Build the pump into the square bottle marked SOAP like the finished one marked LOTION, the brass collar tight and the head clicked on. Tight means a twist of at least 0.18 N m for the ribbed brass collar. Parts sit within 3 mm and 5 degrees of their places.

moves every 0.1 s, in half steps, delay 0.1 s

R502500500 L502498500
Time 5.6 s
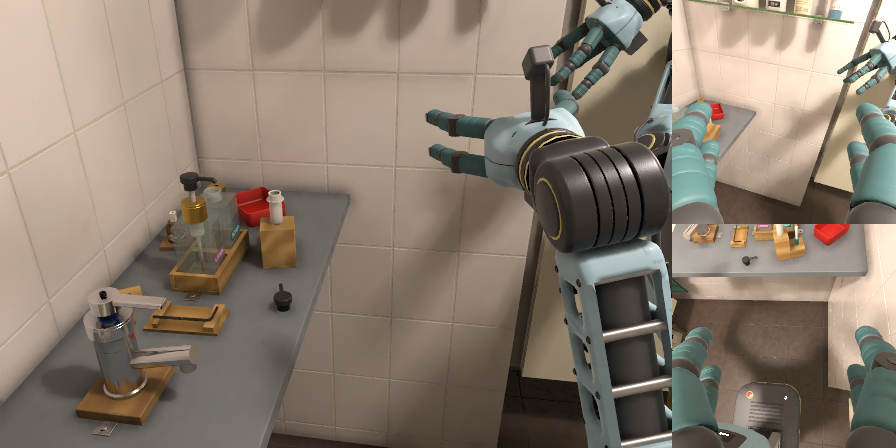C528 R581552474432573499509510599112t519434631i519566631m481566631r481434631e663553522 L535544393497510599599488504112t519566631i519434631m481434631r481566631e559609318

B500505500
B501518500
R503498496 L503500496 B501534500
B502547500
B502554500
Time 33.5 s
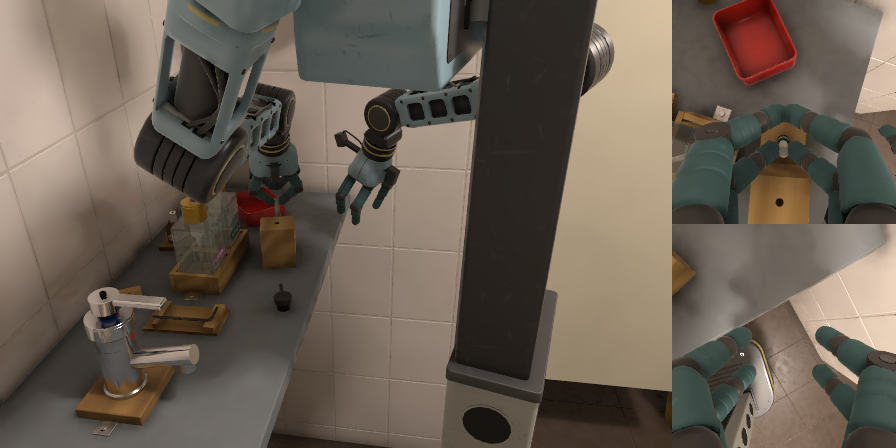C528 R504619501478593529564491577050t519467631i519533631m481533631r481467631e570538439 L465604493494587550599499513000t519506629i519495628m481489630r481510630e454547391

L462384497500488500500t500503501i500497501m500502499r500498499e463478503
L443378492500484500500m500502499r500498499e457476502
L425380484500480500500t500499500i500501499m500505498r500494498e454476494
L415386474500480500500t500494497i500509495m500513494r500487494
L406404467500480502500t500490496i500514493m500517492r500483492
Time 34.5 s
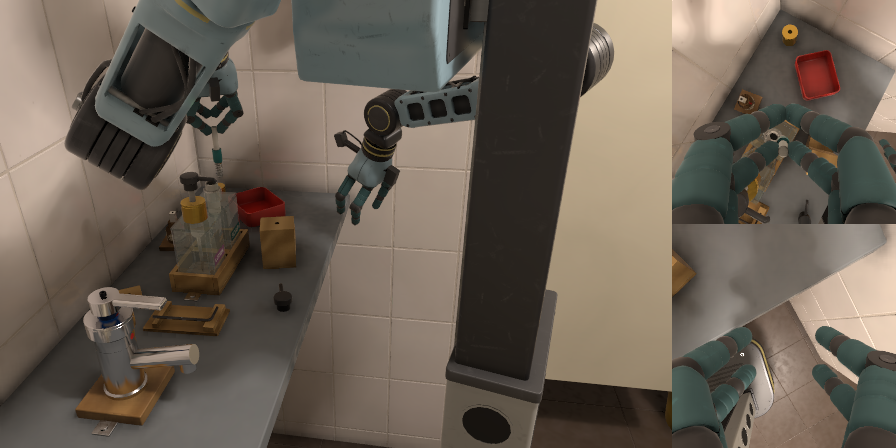C528 R504619501478593529564491577050t519467631i519533631m481533631r481467631e570538439 L438569487484586548595499532000t519508629i519493629m481488630r481511630e440540386

Lt500496499i500506498m500509497r500491497
Lt500491496i500513494m500516493r500484493
Li500514493m500517492r500483492
Lt500495497i500508496m500512494r500487494
Lt500502501i500497501m500502499r500497499
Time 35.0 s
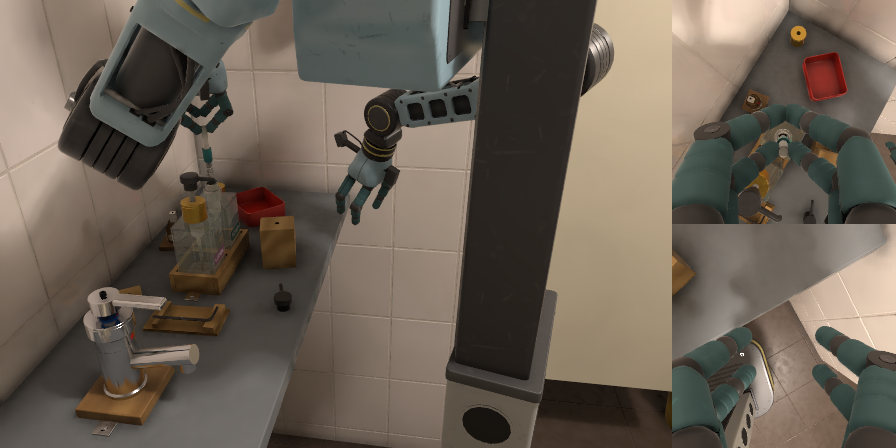C528 R504619501478593529564491577050t519467631i519533631m481533631r481467631e570538439 L436569486484586547594499533000t519507629i519495628m481489630r481510630e440540386

Lt500503501i500496501r500498499
Lt500503501
Lt500499499i500501499m500506498r500495498
Lt500494497i500509496m500513495r500487495
Lt500490496i500514494m500517492r500483492
Lt500492497
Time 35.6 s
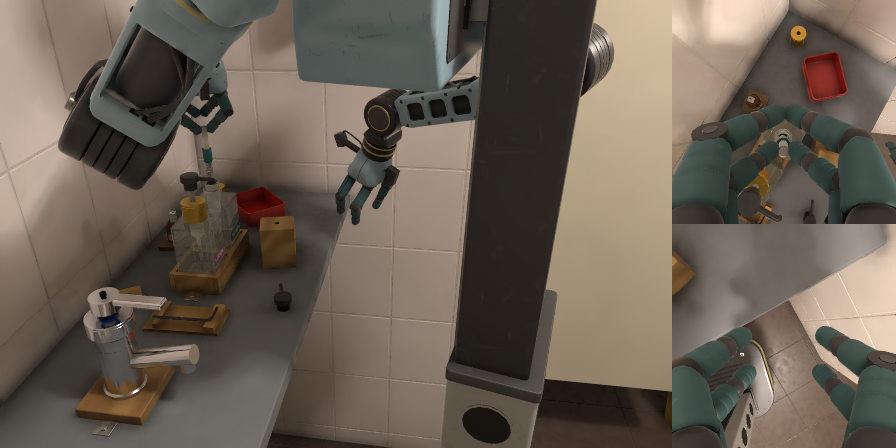C528 R504619501478593529564491577050t519467631i519533631m481533631r481467631e570538439 L436569486484586547594499533000t519506629i519495628m481489630r481510630e440540386

L502498498t500499500i500502499m500508497r500492497
Lt500503501i500496501m500502499r500498499
L502500498t500503501
L500504498498498500500i500498501m500502499r500498499
L500510500t500497498i500506498m500509496r500491496
L500512500t500491496i500513494m500516493r500484493
L500514500t500491496i500513493m500517492r500483492
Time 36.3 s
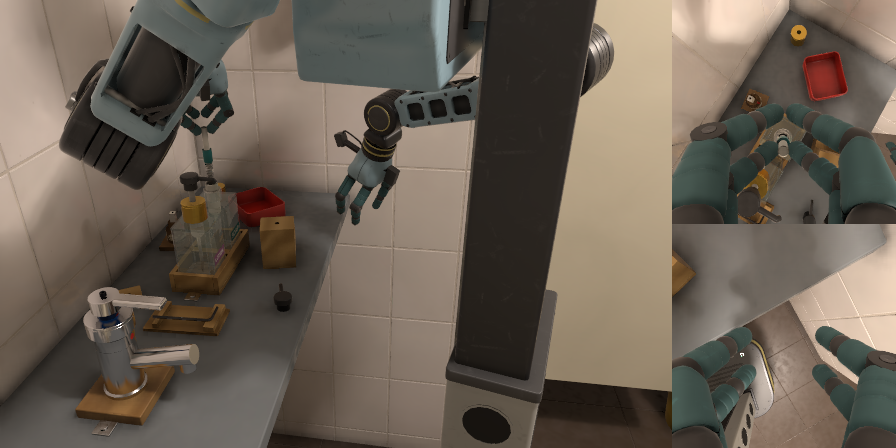C528 R504619501478593529564491577050t519467631i519533631m481533631r481467631e570538439 L436570486484587547594500534000t519508629i519494628m481489630r481510630e440540387

L500514498t500497499i500504498m500510496r500490496
L500514498t500503502i500496502m500502500r500498500
L500514498
L502514498t500502501r500498499
L503514496t500497499i500504498m500508497r500492497
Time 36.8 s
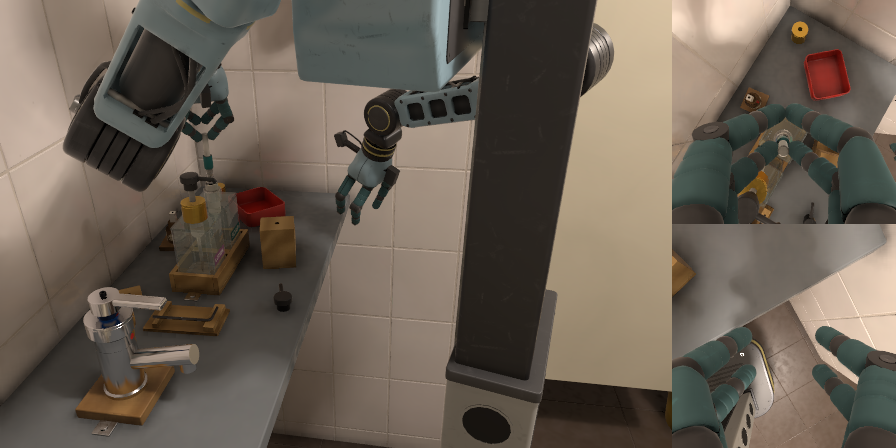C528 R504619501478593529564491577050t519467631i519533631m481533631r481467631e570538439 L436573487484587547594500534001t519509630i519492629m481488631r481511631e441541386

L503514496t500492496i500512494m500515493r500485493
L501516496t500491496i500514493m500517492r500483492
L500496498t500495497i500508496m500513494r500487494
Lt500502501i500497501m500502499r500497499
L500494500t500503501i500496502m500501500r500499500
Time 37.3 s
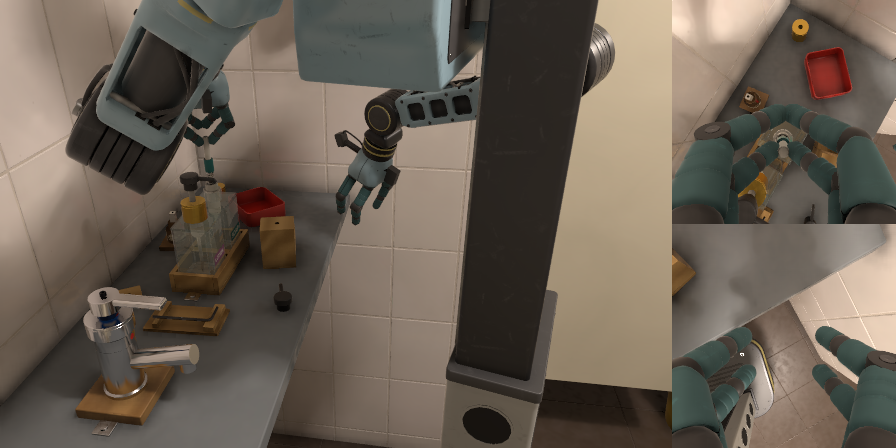C528 R504619501478593529564491577050t519467631i519533631m481533631r481467631e570538439 L436574486483587546594500534000t519507629i519495628m481489630r481510630e441542386

Lr500498499
Lm500503499
hold
Lt500495498i500507497m500510496r500490496
Li500508496
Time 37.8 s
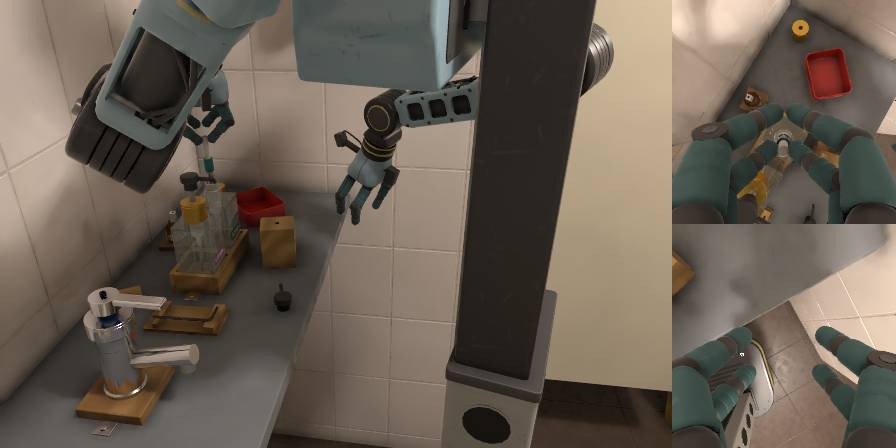C528 R504619501478593529564491577050t519467631i519533631m481533631r481467631e570538439 L436574486483587547594500534002t519509630i519492630m481488630r481511630e441542386

Lt500503500i500499499m500502498r500499498
L504494499t500514502i500485502m500491501r500510501
L510482499t500518502i500480503m500486501r500515501
L518472502m500486501r500515501
L520468503m500492501r500509501
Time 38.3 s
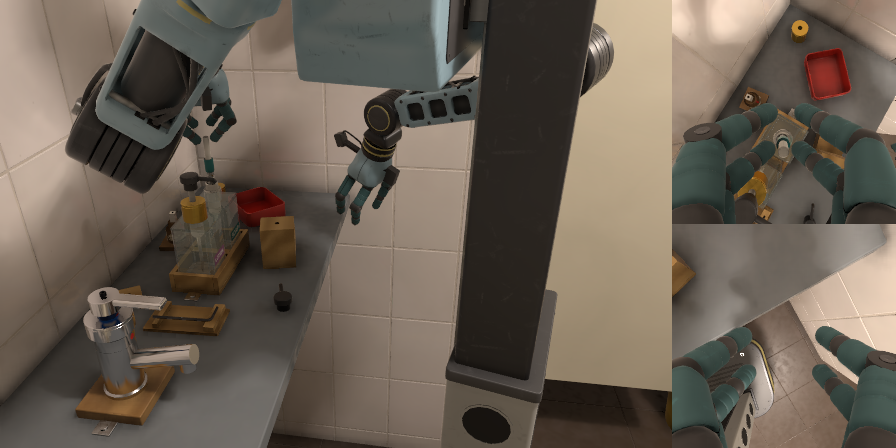C528 R504619501478593529564491577050t519467631i519533631m481533631r481467631e570538439 L437572487484587547594500534026t519522631i519480631m481480631r481520631e441541387

L520470503
Lm500499500r500501500
hold
hold
hold
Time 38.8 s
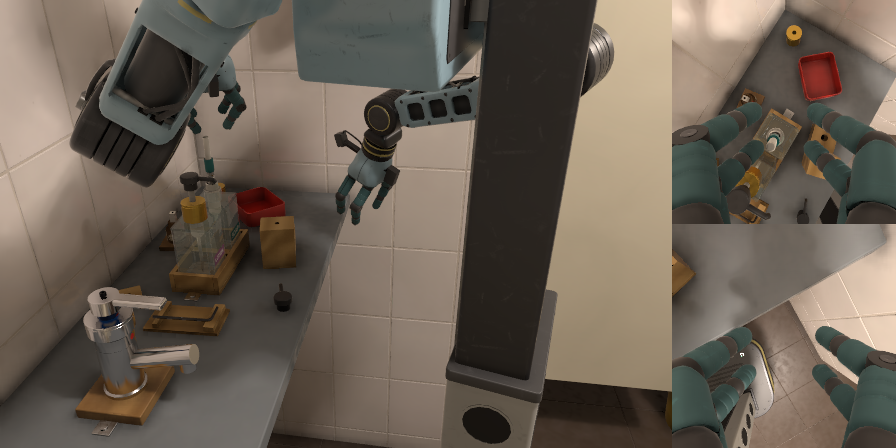C528 R504619501478593529564491577050t519467631i519533631m481533631r481467631e570538439 L440568487483587547594500534035t519526631i519475631m481474631r481526631e442541388

L515504508
L526514516
L526526514
L519534507
L508540499
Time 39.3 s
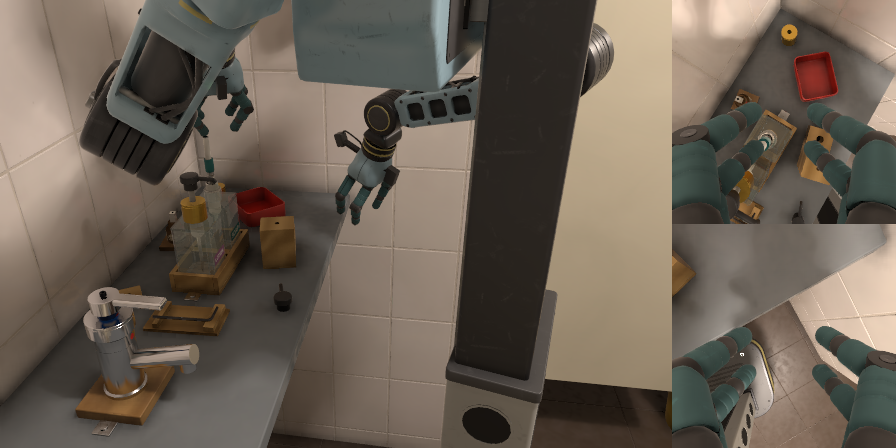C528 R504619501478593529564491577050t519467631i519533631m481533631r481467631e570538439 L443571490483587547594500534035t519526631i519474631m481475630r481526631e444541390

L501550494
L497558494m500496502
L495560493m500493503e504510486
L495558495m500491503
L497548496
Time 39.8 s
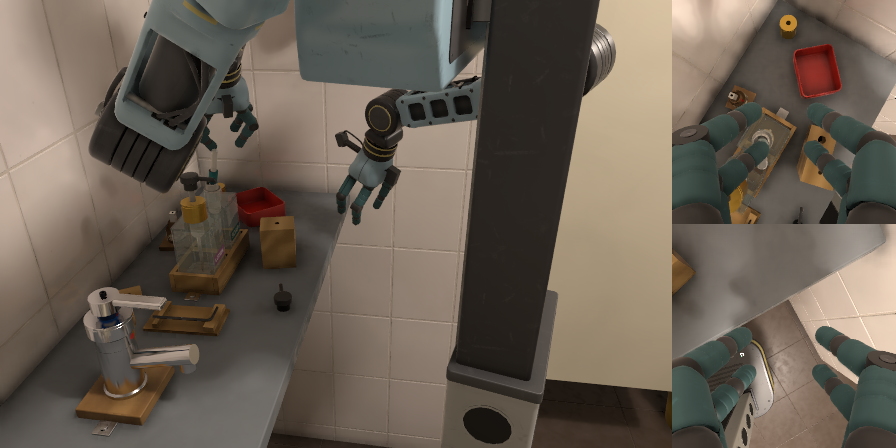C528 R504619501478593529564491577050t519467631i519533631m481533631r481467631e570538439 L443580489483587546594500534035t519526631i519474631m481475631r481526631e445543388

L501526496500500500500m500498500
L503510496m500501500
L503490496
L498476498
L487470494
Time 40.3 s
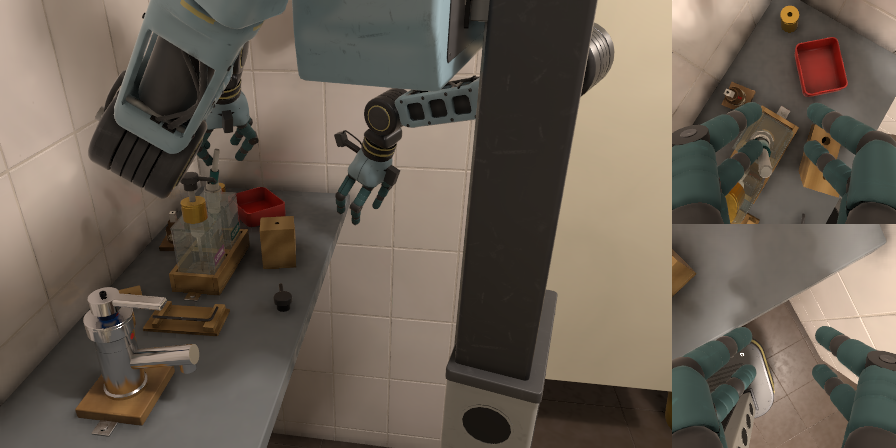C528 R504619501478593529564491577050t519467631i519533631m481533631r481467631e570538439 L443582489483587546594500534035t519526631i519474631m481473631r481526631e445543388

L475474491
L477482489
L485490490
hold
hold
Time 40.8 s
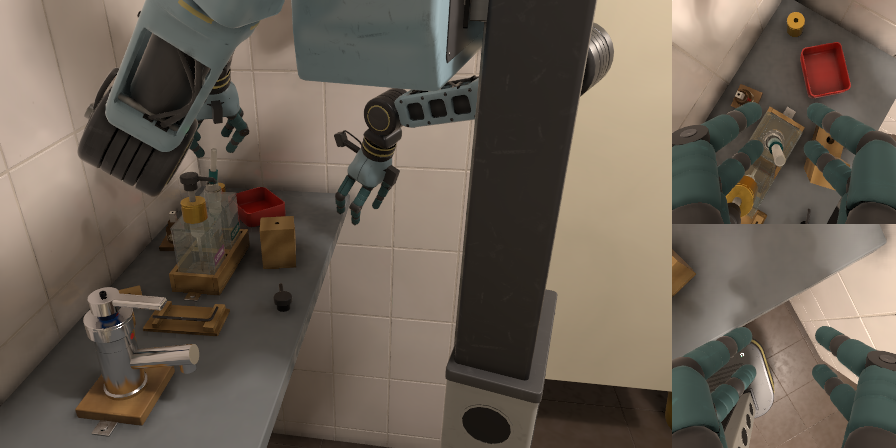C528 R504619501478593529564491577050t519467631i519533631m481533631r481467631e570538439 L439579488483587546594500534035t519526631i519474631m481474631r481526631e444543387

hold
L503498496501500506500t500495500i500505500m500506500r500495500
L503498492502500512500
L503498490504500519500t500495500i500505500m500506500r500495500
L506500487505500523500t500499500i500501500m500502500r500499500
L506500489503500521500t500496499i500507498m500507498r500493498
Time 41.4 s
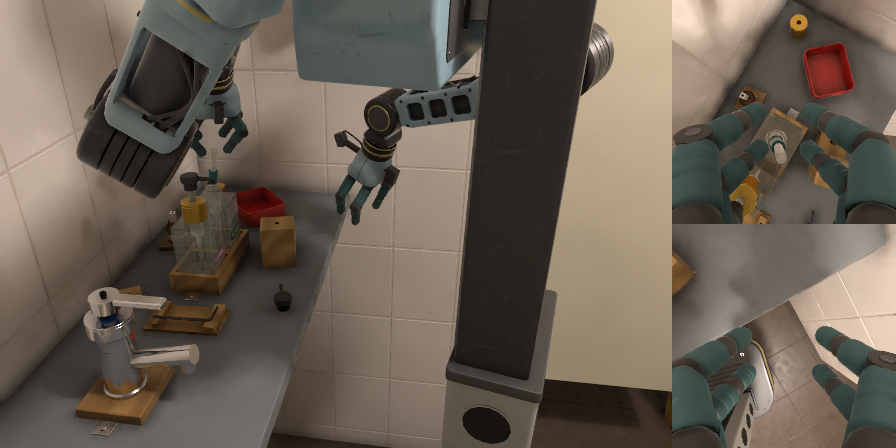C528 R504619501478593529564491577050t519467631i519533631m481533631r481467631e570538439 L440579487478585547594506534025t519521631i519479631m481480631r481521631e444543386

L505500491504500517500t500498500i500502500m500502500r500497500
Lt500496499i500507498m500508498r500493498
Lt500501500i500499500m500499500r500501500
L501498496500500502500t500500501i500499501r500501501
Lt500501501
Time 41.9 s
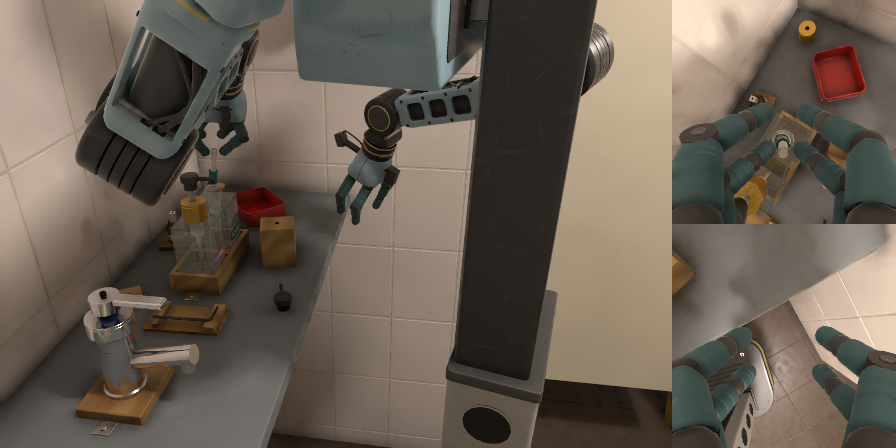C528 R504619501478593529564491577050t519467631i519533631m481533631r481467631e570538439 L440579486470582548593514534019t519518630i519483630m481484630r481517630e444544384

hold
hold
L502502498t500495500i500505500m500504501r500495500
L503502496
Lt500494500i500506500m500504500r500495500
Lt500495500i500505500m500505500r500495500
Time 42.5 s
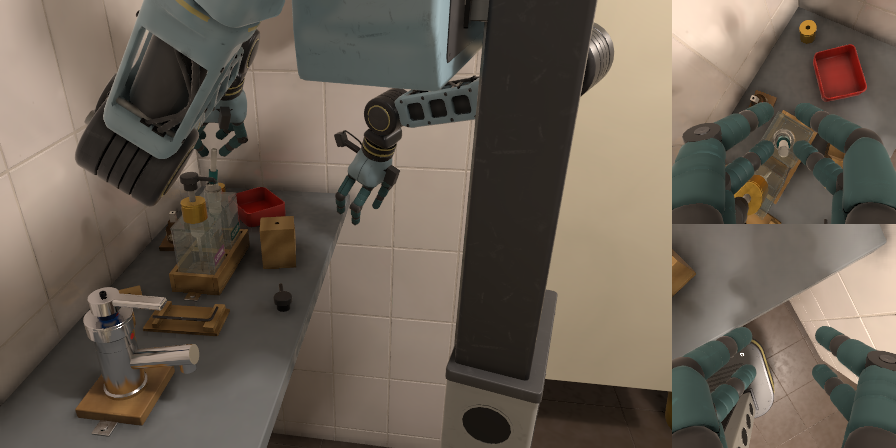C528 R504619501478593529564491577050t519467631i519533631m481533631r481467631e570538439 L440579486470582548593514534013t519514631i519486631m481485631r481514631e444544384

L500500498t500496498i500505498m500506498r500495498
Lt500498500i500502500m500503500r500497500
Lt500496498i500507497m500507497r500493497
Lt500492497i500513494m500513494r500487494
L496496499499500494500t500489495i500517492m500518491r500482491
